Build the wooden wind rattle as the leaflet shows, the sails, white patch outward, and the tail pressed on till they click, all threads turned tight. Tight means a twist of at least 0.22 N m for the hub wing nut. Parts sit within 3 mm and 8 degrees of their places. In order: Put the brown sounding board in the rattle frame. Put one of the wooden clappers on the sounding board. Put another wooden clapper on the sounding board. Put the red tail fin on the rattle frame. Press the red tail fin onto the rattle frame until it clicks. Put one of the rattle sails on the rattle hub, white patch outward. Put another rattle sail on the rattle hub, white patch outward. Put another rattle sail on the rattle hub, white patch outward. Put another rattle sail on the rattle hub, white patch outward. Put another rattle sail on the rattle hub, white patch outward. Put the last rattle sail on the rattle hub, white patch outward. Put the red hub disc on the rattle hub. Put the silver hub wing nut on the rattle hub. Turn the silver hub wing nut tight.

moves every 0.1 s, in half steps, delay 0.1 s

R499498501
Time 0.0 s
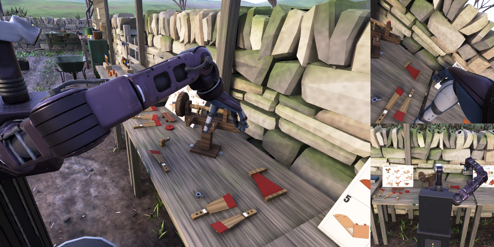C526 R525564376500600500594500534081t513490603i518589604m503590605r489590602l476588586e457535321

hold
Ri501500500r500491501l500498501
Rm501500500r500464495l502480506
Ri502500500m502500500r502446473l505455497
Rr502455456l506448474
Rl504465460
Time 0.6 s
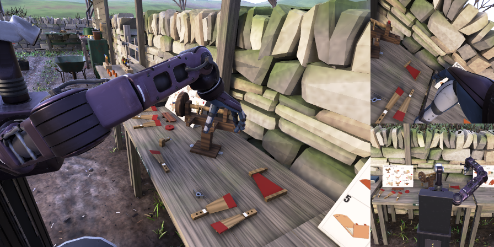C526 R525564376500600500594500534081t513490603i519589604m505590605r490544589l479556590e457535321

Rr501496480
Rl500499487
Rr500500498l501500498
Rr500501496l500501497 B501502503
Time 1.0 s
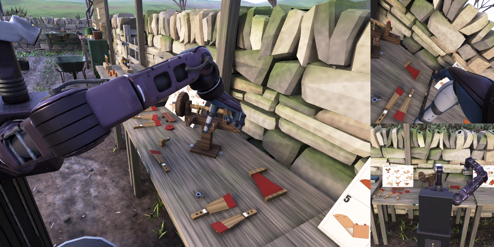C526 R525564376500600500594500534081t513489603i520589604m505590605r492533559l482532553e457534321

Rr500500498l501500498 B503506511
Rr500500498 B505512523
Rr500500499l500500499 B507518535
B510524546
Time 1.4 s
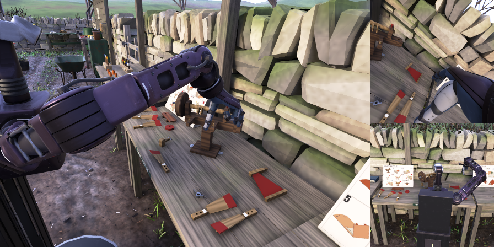C526 R525564387500600500592500539081t513489603i520589604m505590605r492533557l483532551e461534332

R497500506 B512529554
B513533562
B514537569
B515540575
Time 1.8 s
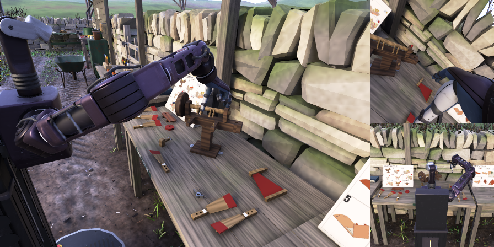C526 R523564428500600500584500554081t513489603i520589604m505590605r492534556l482533550e469534365

B515541578
B515542579
B515542579
B515541577
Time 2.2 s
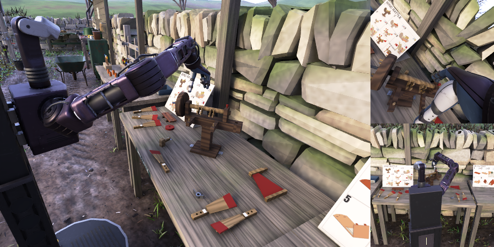C526 R511564475500600500572500570081t513489603i520589604m505590605r492534556l482533550e471534397

B515539574
B514536568
B513532561
B511528553
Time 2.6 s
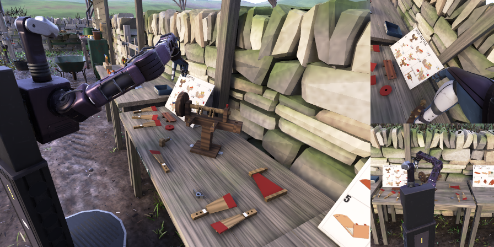C526 R485564527500600500553500585081t513489603i520589604m505590605r492534556l482533550e464535445

B509522543
B507517532
B504511520
B502505509
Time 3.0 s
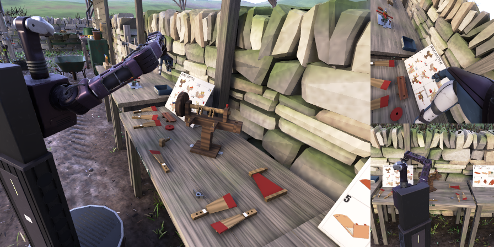C526 R467564549500600500543500590081t513489603i520589604m505590605r492534556l482533550e457535463

hold
hold
hold
hold
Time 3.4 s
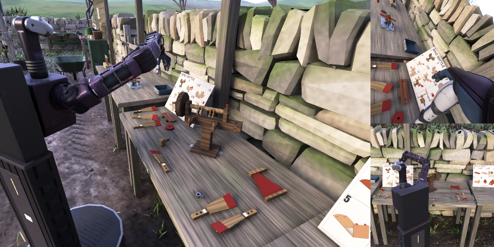C526 R467564550500600500542500591081t513489603i520589604m505590605r492534556l482533550e457535463

hold
hold
hold
R498520507500506500500t500504501i500495501m500495500
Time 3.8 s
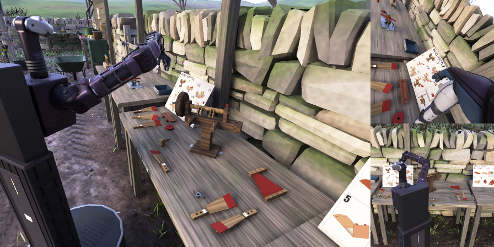C526 R466564551500600500542500591081t513489603i520589604m505590605r492534556l482533550e457535463

R501544518500512500500t500511501i500492501m500489500
R504572530500520500500t500510501
R506590538500526500500t500506500i500495500m500495500
R508606543500530500500t500504500i500497500m500498500e495524549
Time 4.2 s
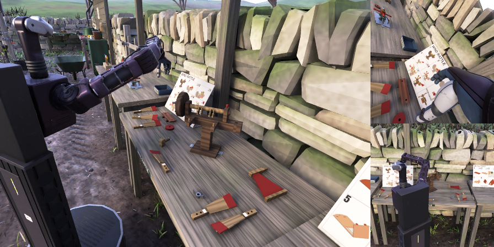C526 R467574554500600500550500586069t513499605i520581605m505580605r492534556l482533550e458538468

R508610545501532499500t500516501i500491501m500492500r500500498l500500499
R508612545501532499500t499500500i500499500m500499500r500501500l501500500
R508612545501532499500t500497500r500501500e492558566
R509612547500532500500r500500501l500500501e486564569
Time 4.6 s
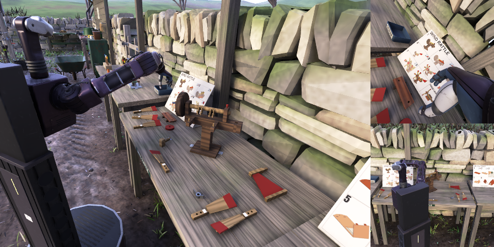C526 R469596564500600500568500574057t512506605i520576606m505576605r492534555l482533549e455545480

R511612545500532500500e478564572
R509608544501530499500
R506604541501530499500
R505590537501526499500
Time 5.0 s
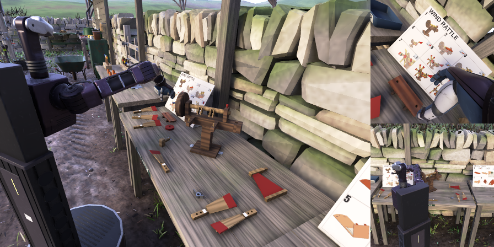C526 R471618573500600500582501558065t513500605i520578605m505578605r492534556l482533550e450558494

R504574530501522499500
R502552523501516499500
R501534513501510499500
R498518507
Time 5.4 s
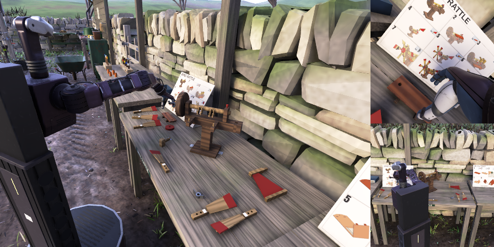C526 R472632578500600500589500546065t513500605i520578605m505578605r492534556l482533550e444569502

R499510504500502500500
R499502501500502500500
hold
R499498499
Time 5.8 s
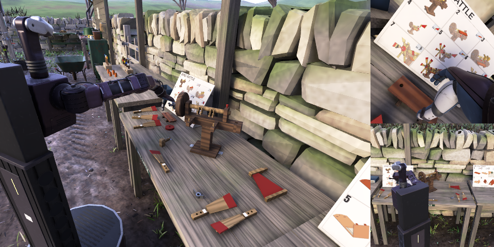C526 R472634579500600500590500544065t513500605i520578605m505578605r492534556l482533550e442570503

hold
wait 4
R496498499
hold
hold
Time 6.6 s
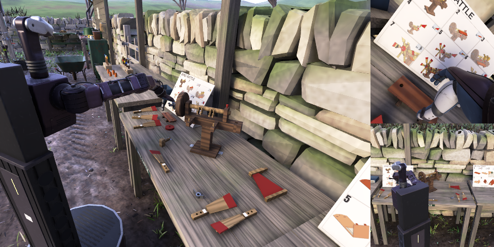C526 R472634579500600500590500544065t513500605i520578605m505578605r492534556l482533550e442570503

R497496497
hold
hold
R499520499
R500540500
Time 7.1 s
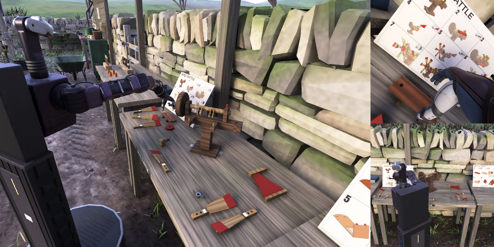C526 R472633579500600500590500544065t513500605i520578605m505578605r492534556l482533550e443571503

R500556500
R500554500
R499550499
R499538499
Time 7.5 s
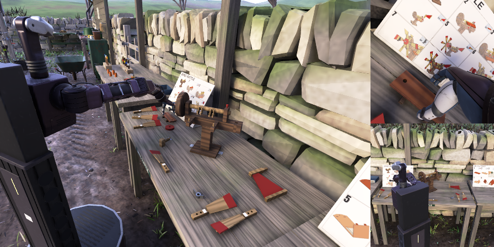C526 R473644579500600500590500544065t513500605i520578605m505578605r492534556l482533550e440578505

R497522497499502499500
hold
hold
R497498500
